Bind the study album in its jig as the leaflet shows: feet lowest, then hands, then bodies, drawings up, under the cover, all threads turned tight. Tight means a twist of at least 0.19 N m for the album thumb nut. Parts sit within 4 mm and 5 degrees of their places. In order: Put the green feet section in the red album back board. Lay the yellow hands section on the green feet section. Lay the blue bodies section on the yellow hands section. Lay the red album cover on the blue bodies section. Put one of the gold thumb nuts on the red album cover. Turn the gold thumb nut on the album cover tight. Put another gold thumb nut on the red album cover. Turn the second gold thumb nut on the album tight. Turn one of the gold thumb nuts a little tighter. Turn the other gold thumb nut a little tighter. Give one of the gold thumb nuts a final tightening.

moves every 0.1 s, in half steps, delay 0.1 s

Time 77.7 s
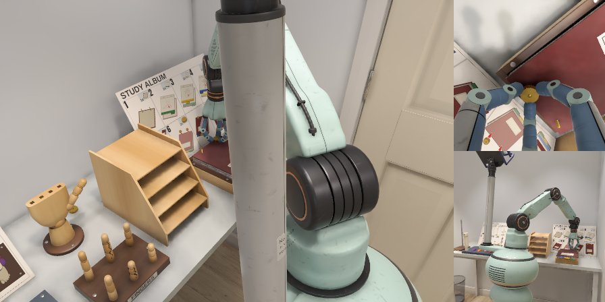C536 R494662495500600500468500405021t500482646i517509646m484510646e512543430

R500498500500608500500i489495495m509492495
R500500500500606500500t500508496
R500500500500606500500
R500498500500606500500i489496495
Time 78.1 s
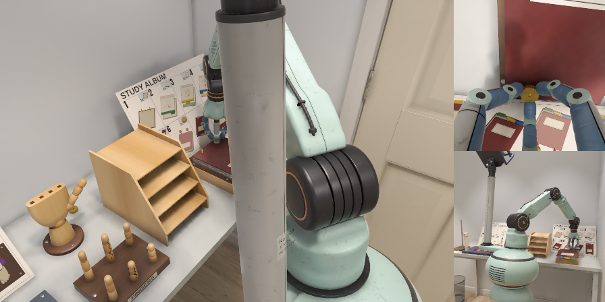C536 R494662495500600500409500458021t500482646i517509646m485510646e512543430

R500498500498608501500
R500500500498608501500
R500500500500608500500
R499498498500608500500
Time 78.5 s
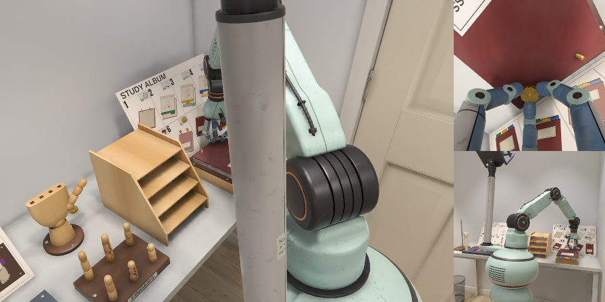C536 R494662495499600500407499537021t500482646i517509646m485510646e512543430

R499498498500608500500
R500498500500608500500
R500498500500606500500
R500498500500606500500
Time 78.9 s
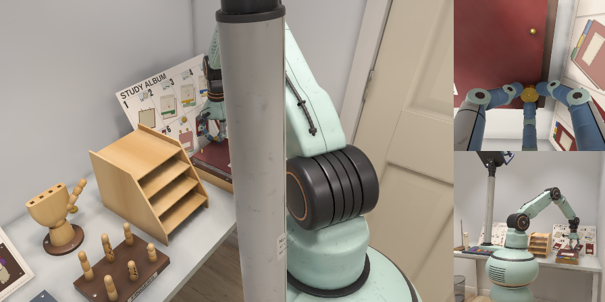C536 R494662494500600501464499593021t500482646i517509646m485510646e512543429

R500498500500608500500
R500498500500608500500
R500498500500608500500
R500498500500608500500
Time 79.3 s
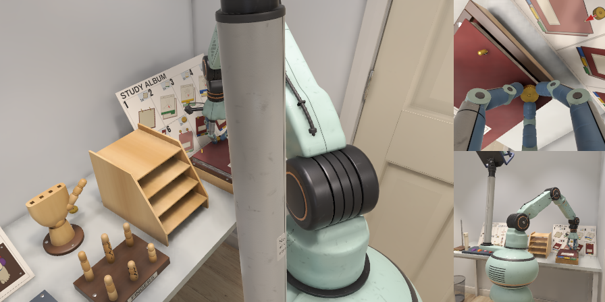C536 R494662494500600501543499590021t500482646i517509646m484510646e512543429

R500498500500608500500
R500498500500608500500
R500498500500608500500
R500498500500608500500i488497495m508492495
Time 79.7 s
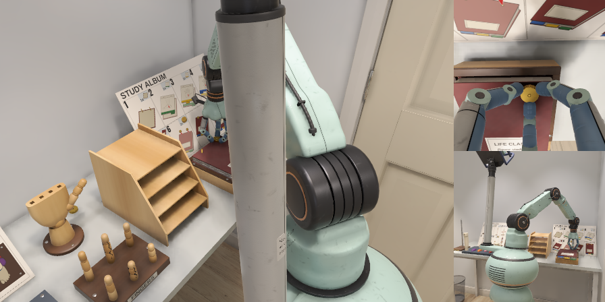C536 R494662494501600500595499531021t500482646i517509646m484510646e512543429

R500498500500608500500
R500498500500600500500
R500498500500562500500
R500498500500522500500
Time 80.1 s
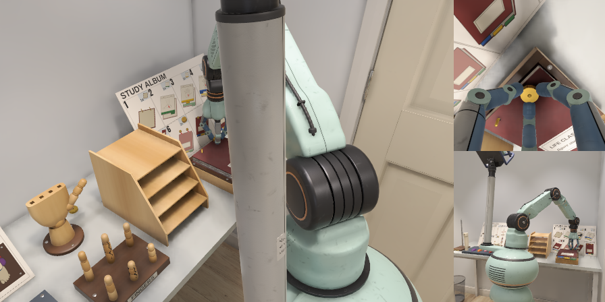C536 R494662495500600500589500453021t500482646i516510646m484509646e512543430

Ri490495496
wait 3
R502498499
hold
hold
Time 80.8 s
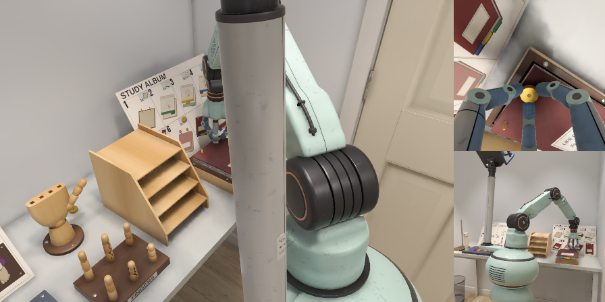C536 R494662495500600500584500445021t500482646i516510646m483509646e512543430

R500496497t500506497i492496496m508495496
Rt500502499i497499499m503498499
R500496500t500499500i501501500m499501500
Rt500497500i503502500m497502500
Rt500496500i504503500m496502500
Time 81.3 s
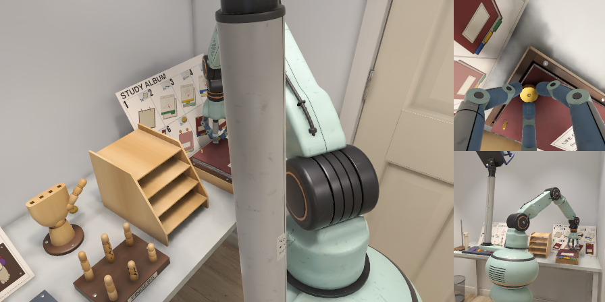C536 R494661494500600500584500445024t500480646i517510646m482510647e512543429

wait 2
Rt500499500i502501500m499501500
Rt500499500m499501500
Ri501500500
R500498500500492500500t500499500
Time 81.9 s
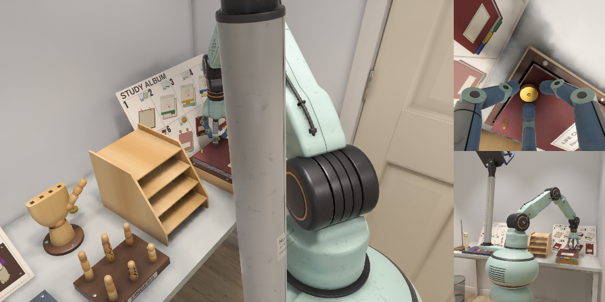C536 R494661494500600500584500445032t500476646i521513646m479511647e512543429

R500498500500454500500
R500498500500414500500
R500500500500398500500
R500500500500394500500
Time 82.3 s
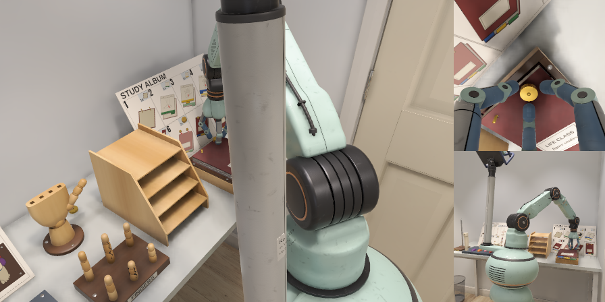C536 R494661494500600500597500476034t500475646i521513646m478512647e512543429

R500500500500390500500
R500500500500392500500
R500500500500392500500
R500500500500392500500
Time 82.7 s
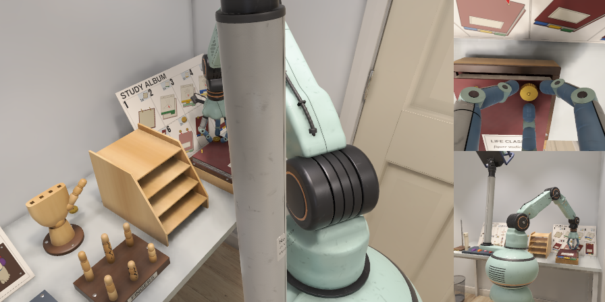C536 R494661494501600500584499554034t500475646i521513646m478512647e512543429

R500500500500394500500
R500500500500394500500
R500500500498392501500
R501500502498392501500
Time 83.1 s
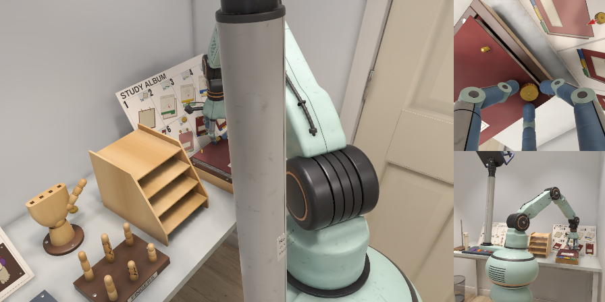C536 R494661494500600501518499598034t500475646i521513646m478512647e512542429

R501500502500392500500
R500500500500392500500
R499500498500392500500
R500500500500392500500
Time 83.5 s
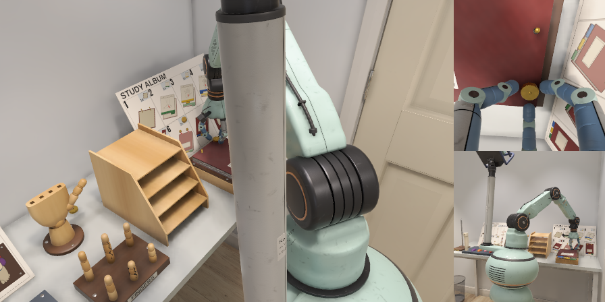C536 R494661495500600500441500581034t500475646i521513646m478512647e512543429

R500500500500392500500
R500500500500394500500
R500500500500394500500
R500500500500392500500
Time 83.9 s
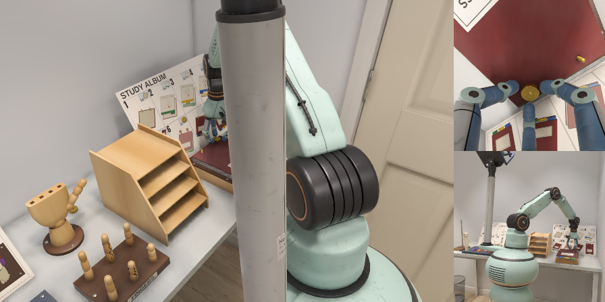C536 R494661494500600500401500512034t500475646i521513646m478512647e512543429

R500500500500392500500
R500500500500392500500
R500502500501392502500
R500502500501392502500
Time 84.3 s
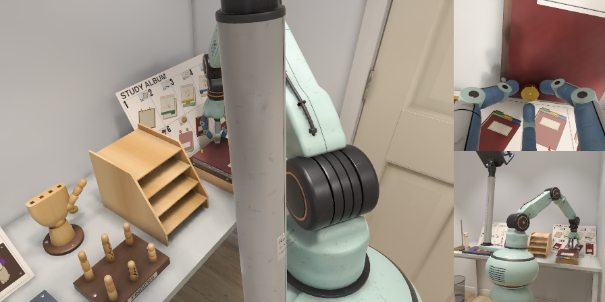C536 R494661494500600499424500436034t500475646i521513646m478512647e512543429

R500502500500394500500
R499502498500400500500
R500502500500436500500
R500500500
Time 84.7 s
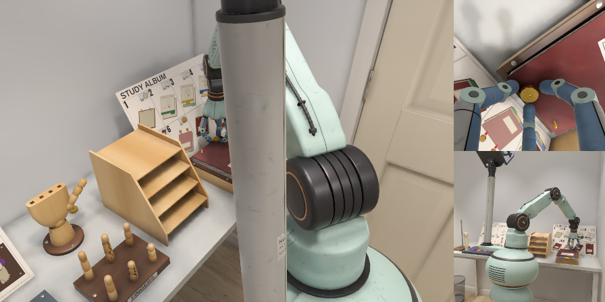C536 R494661494500600499493499400034t500475646i521513646m478512647e512543430

hold
hold
R500500500500500500500
Rt500505500i496498500m505498500
hold
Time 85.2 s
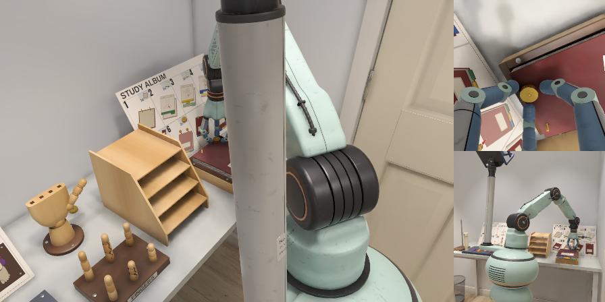C536 R494661494500600499502499400034t500475646i521513646m478512647e512543430

Rt500505500i496497500m505498500
Rt500505500i496497500m505497500
Rt500505500i496497500m501500500
Rt500499500i496497500
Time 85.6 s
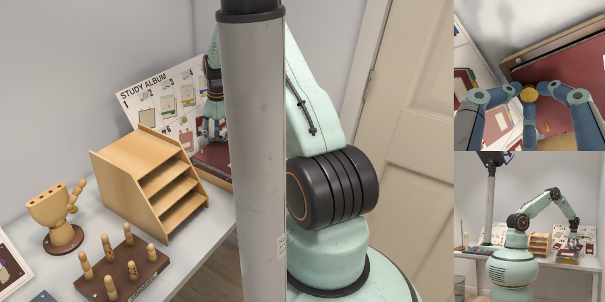C536 R494661494500600500502500400023t500481647i517510647m483510648e512543430

Rt500503498i496498498m505497497
Rt500506497i493496496m510494495
R498500501500508500500t500507497
R500500500500546500500
R500502500500586500500i493496496m508494496
R500502500500604500500i492497496m508493496
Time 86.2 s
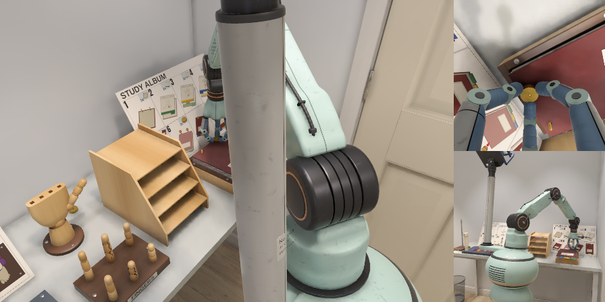C536 R494662494500600499488499401022t500481646i516509646m484511647e512543430

R500500500500606500500t500507497i490496495m509492495
R500500500500608500500t500508497i489496495m510492495
R500500500500608500500i488496495m510491495
R500500500499608498500
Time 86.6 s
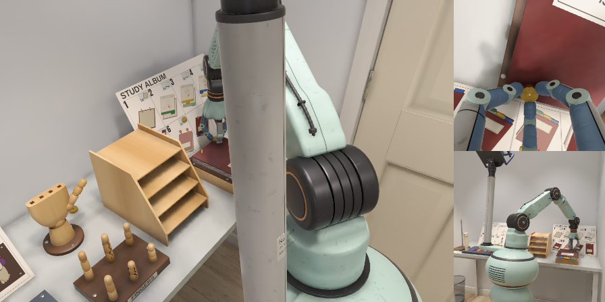C536 R494662494500600500420500439021t500482646i516508646m484510646e512543429

R500500500499608498500
R500500500500608500500
R500500500500608500500
R500500500500608500500
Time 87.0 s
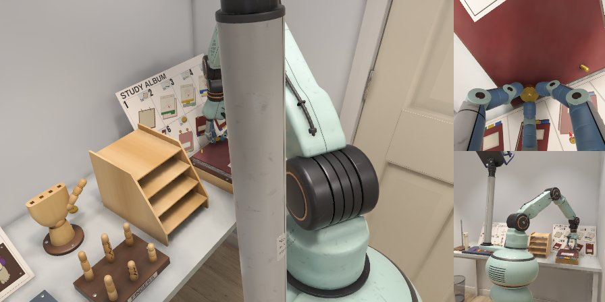C536 R494662494500600500401500516021t500482646i516509646m484510647e512543429

R500500500500606500500
R500500500500610500500
R500500500500608500500
R500500500500606500500
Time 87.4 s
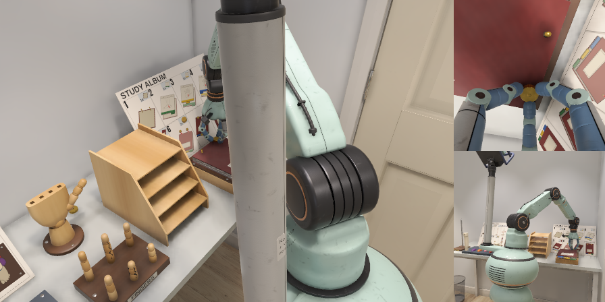C536 R494662494500600500445500584021t500482646i516509646m484510647e512543429

R498500501500608500500
R500500503500608500500
R501500502501608502500
R501500502501608502500
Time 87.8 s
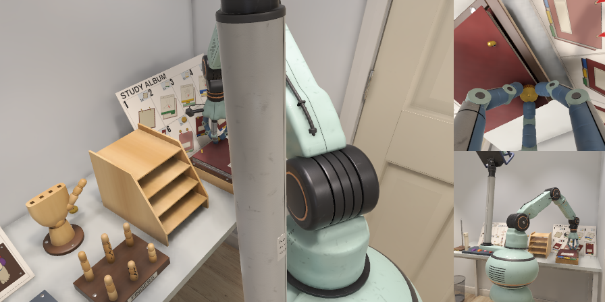C536 R494662494500600500523500597021t500481647i516508646m484509647e512543430

R500500500500606500500
R500500500500608500500
R501500502500608500500
R501500502500608500500
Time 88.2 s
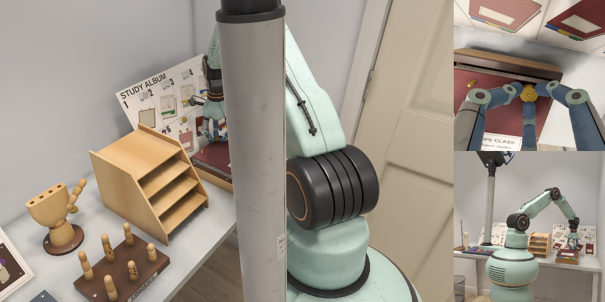C536 R494662494500600500586500550021t500481647i516509646m484509647e512543429

R501500502500606500500
R500500500500608500500
R500500500500602500500
R498500501500562500500
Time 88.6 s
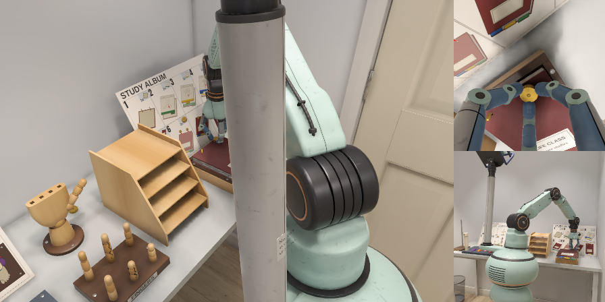C536 R494662495500600500596500471021t500481647i515509646m484509647e512543430

R498500501500522500500
Ri492497496m509493495
Rt500508496i490496495m510492494
Rt500507497i492497497m508494496
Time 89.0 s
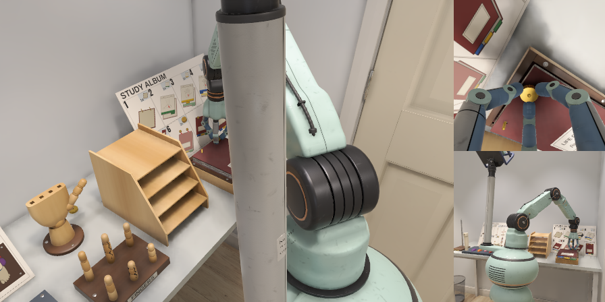C536 R494662495500600500584500446021t500482646i516509646m483509647e512543430

Rt500502499i497499499m503498499
R500498500t500498500i501500500m499500500
R500496500t500496500i503501500m497501500
R500496500500492500500t500495500i504502500m496502500
R500498500500454500500t500495500i505503500m495502499
R500500500500414500500i503502500m497502499
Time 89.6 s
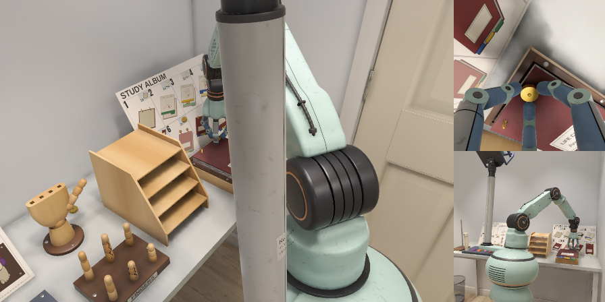C536 R494661495500600500585500448027t500478646i518510646m481511647e512543429

R500500500500396500500i502501500m499501500
R500500500500392500500
R500500500500394500500
R500500500500392500500
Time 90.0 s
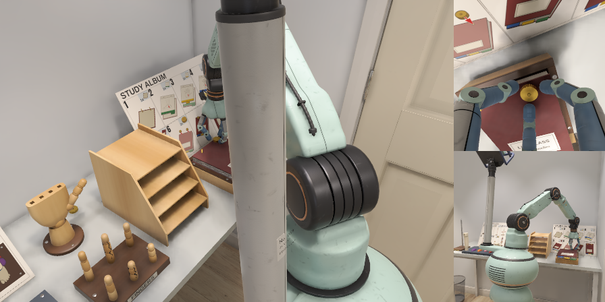C536 R494661495500600500599500517034t500475646i521512646m478513647e512543429

R500500500500394500500
R500500500500392500500
R500500500500392500500
R500500500500392500500
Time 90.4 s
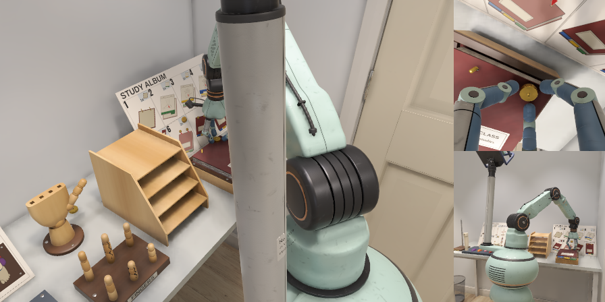C536 R494661495500600500555499583034t500475646i522512647m478513647e512543429

R500500500500392500500
R500500500500394500500
R500500500500394500500
R500500500500392500500
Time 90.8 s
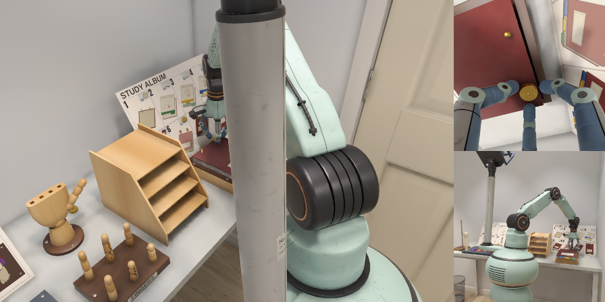C536 R494661495500600501477499597034t500475646i522512647m478513647e512543429

R500500500500392500500
R500500500500392500500
R500500500500392500500
R500500500500394500500
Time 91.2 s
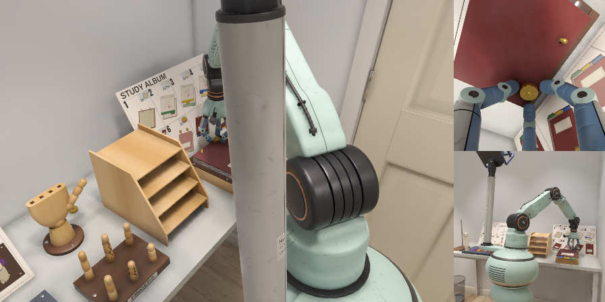C536 R494661495500600500413500549034t500475646i522512647m478513647e512543429

R500500500500394500500
R500500500500394500500
R500500500500392500500
R500500500500392500500
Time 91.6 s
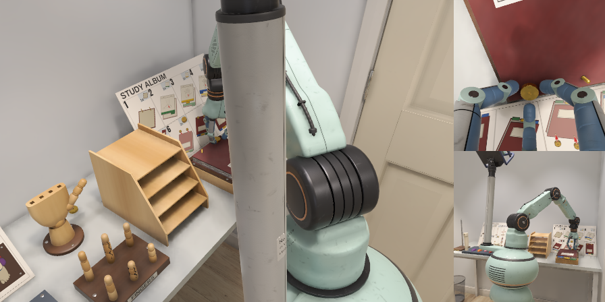C536 R494661495500600500404499471034t500475646i522512647m478513647e512543430

R500502500500394500500
R500504500500394500500
R500504500500392500500
R500502500501398502500
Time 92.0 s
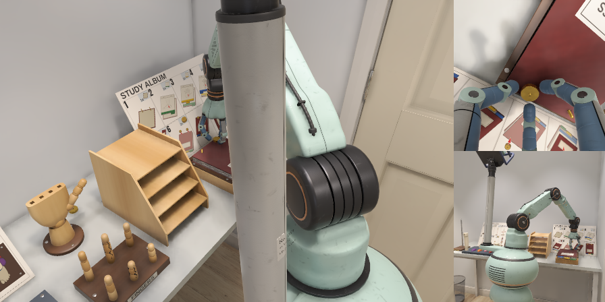C536 R494661495500600499455499411034t500475646i522512647m478513647e512543430

R500500500501436502500
R500500500
hold
hold
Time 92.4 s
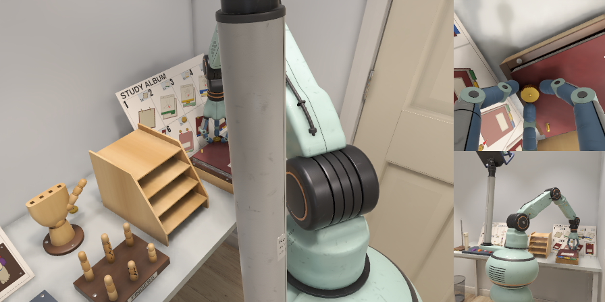C536 R494662495500600500502500400034t500475646i522512647m478513647e512543430

hold
hold
R500502500
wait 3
Rt500505500i496498500m505497500
hold
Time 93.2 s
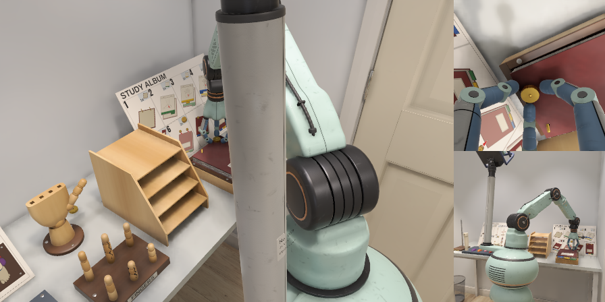C536 R494662495500600500502500400034t500475646i522512647m478513647e512544430

Ri496498500m505497500
Rt500505500i496498500m505497499
Rt500504500i496497500m503498499
Rt500505500i499500500m501499499
Rt500502499i496498498m505497498
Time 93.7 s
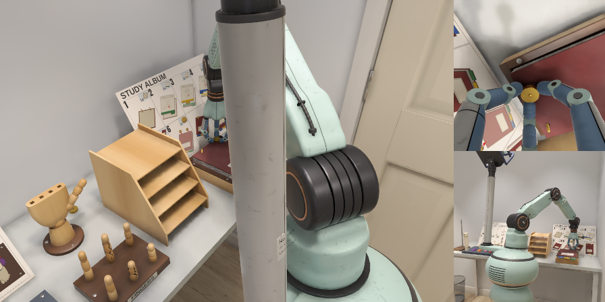C536 R494662495500600500502500400023t500481647i518510647m483510647e512544430

Rt500505497i491495495m510495495
hold
Ri492495496m509495496
R500500500500524500500
R500498500500566500500
R500498500500596500500
R503498500499606498500
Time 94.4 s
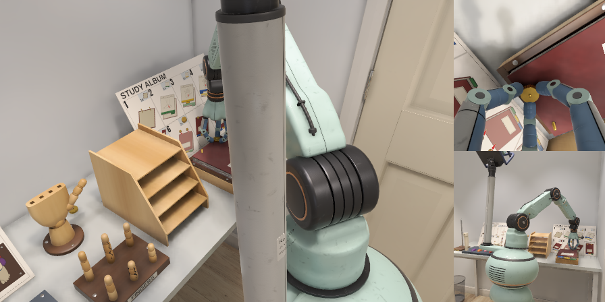C536 R494662495500600500479500402021t500482646i517509646m485510646e512544430

R503498500499608498500t500507497i489497496m508494496
R502498499500608500500i488496495m510493495
R502498499500608500500t500508497m510492495
R502498499500608500500
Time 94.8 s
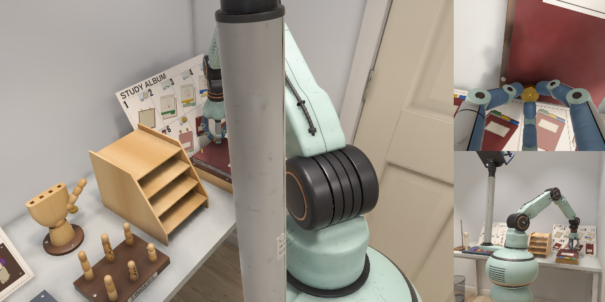C536 R494662495500600500415500448021t500482646i517509646m485510647e512543430

R500498500500608500500
R500498500500606500500m511492494
R499498498500608500500
R499498498500608500500
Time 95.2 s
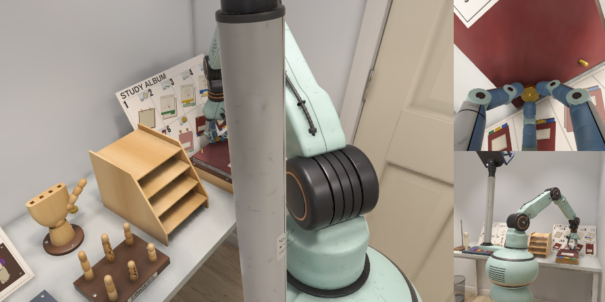C536 R494662495500600500404500526021t500482646i517509646m485509647e512543430

R502498499500608500500
R502498499498608501500
R499498498498608501500
R499498498500608500500
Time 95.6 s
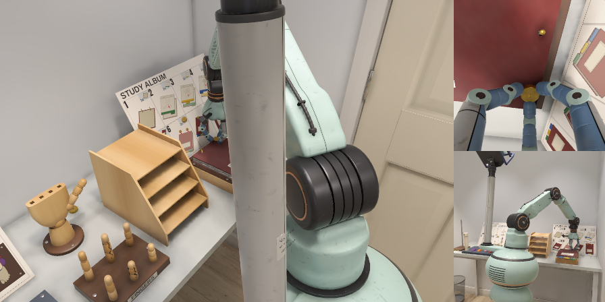C536 R494662494500600500453500589021t500482646i517509646m485509647e512543429

R499498498500606500500
R500498500500606500500
R500498500500608500500
R498498501500608500500t500508496i488497494m510492494
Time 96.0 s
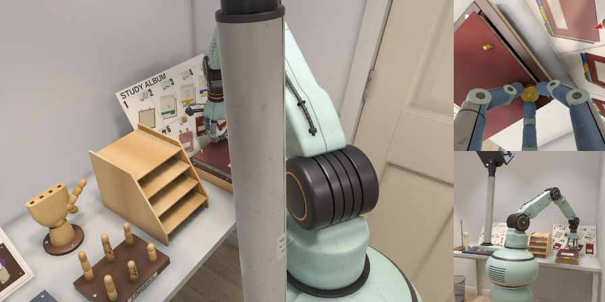C536 R494662494500600500532500595021t500482646i517509646m485509647e512543429

R498498501500608500500
R500498500500608500500
R500498500500608500500
R500498500500608500500
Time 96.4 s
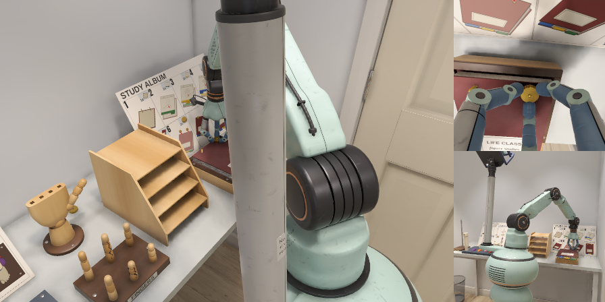C536 R494662494500600500591500541021t500482646i516510646m484509647e512543430

R500498500500608500500
R500498500500608500500
R500498500500584500500
R500498500500540500500
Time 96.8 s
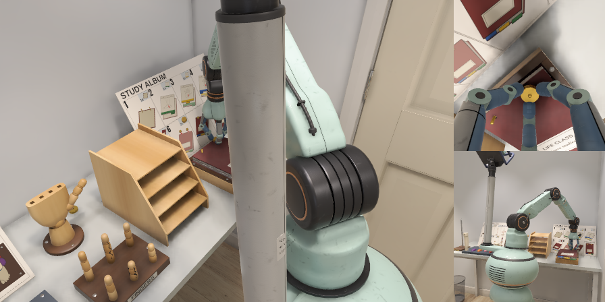C536 R494662494500600500592500462021t500482646i516510646m484509647e512543430

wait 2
Ri489495495
hold
R500496500
hold
Rt500506497i491497496m509494495
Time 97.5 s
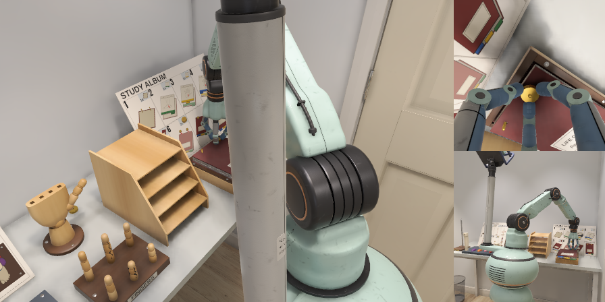C536 R494662494500600500584500446021t500482646i516510646m484509647e512543430

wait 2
R500496500t500503499i495498498m505497498
R500494500t500501500i500499500m501500500
R500494500t500498500i502501500m498501500
R500494500500492500500t500496500i503502500m496502500
R500496500500452500500t500495500i504502500
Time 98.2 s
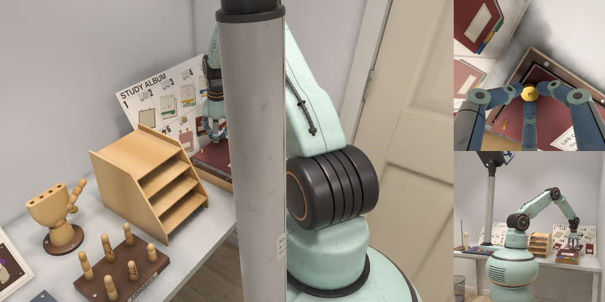C536 R494661495500600500584500446023t500481646i518510647m483510647e512543429

R500500500500408500500i503502500m496502500
R502500499500388500500t500497500
R502500499500386500500
R500500500500384500500
